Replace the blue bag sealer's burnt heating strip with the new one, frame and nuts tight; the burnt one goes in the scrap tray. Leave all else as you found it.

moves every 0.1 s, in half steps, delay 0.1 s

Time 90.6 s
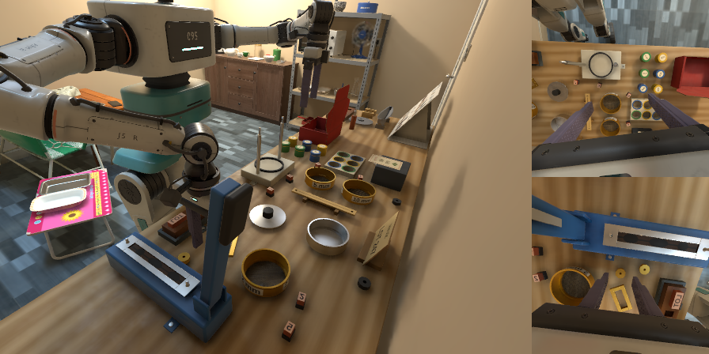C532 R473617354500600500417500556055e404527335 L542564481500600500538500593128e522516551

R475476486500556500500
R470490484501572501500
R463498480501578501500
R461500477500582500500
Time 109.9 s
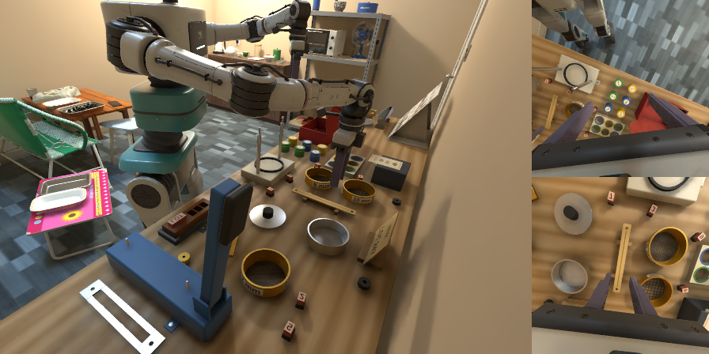C532 R561610419499600500553500585042e496536383 L531563525500600500503500600128e488516583

R501556501
R500540500
R500528500
R500514500
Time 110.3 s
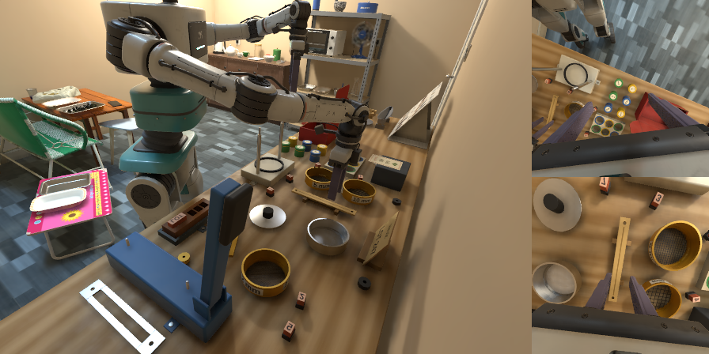C532 R562622420500600500553500585042e496541388 L531563525500600500503500600128e488516583

hold
hold
hold
hold
R486510497500502500500
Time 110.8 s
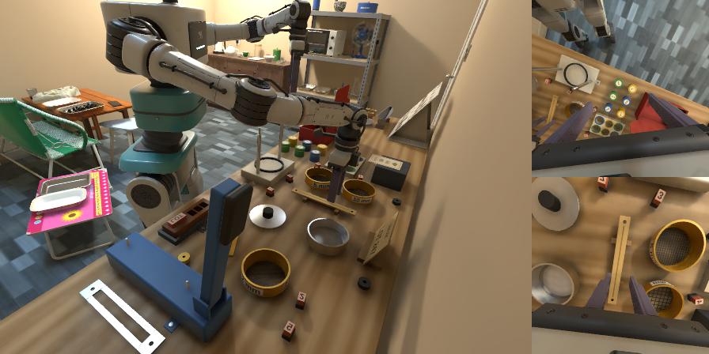C532 R562624420500600500553500585042e496542388 L531563525500600500503500600128e488516583

R473522496
R479526496500502500500
R490524499
R497514500
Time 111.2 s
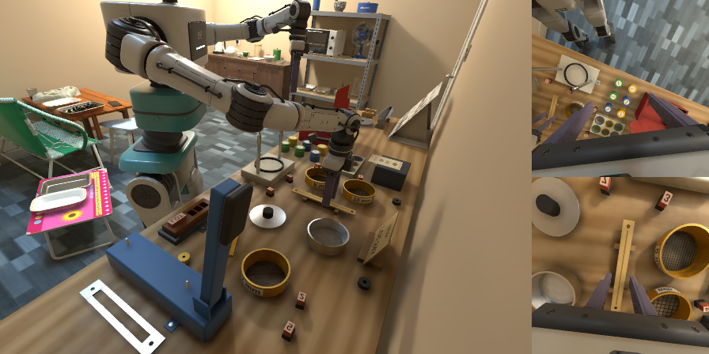C532 R558628420500600500554500584042e494544384 L531563525500600500503500600128e488516583

hold
hold
R500500500500500500474
hold
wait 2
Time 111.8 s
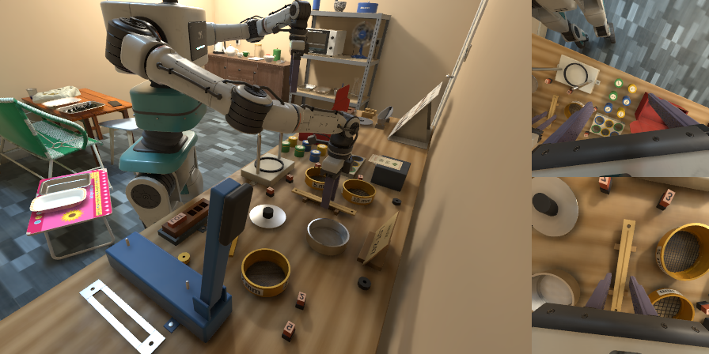C532 R558629420500600500554500584042e494544385 L531563525500600500503500600128e488516583

hold
hold
R500496500
R500476500
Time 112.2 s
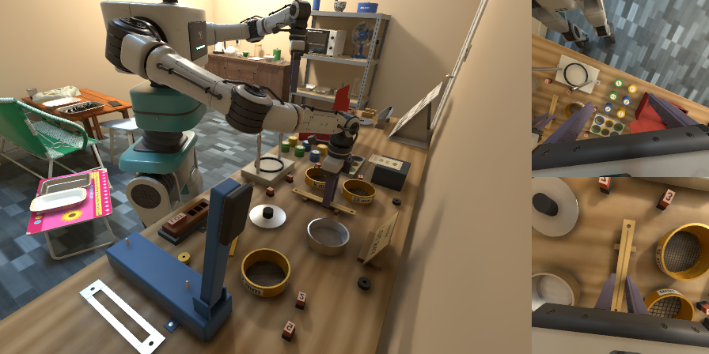C532 R558629420500600500554500584023e494544385 L531563525500600500503500600128e488516583

R500450500500500500504
R500426500
R499414496e503456480
R490416482500504500500e495456466
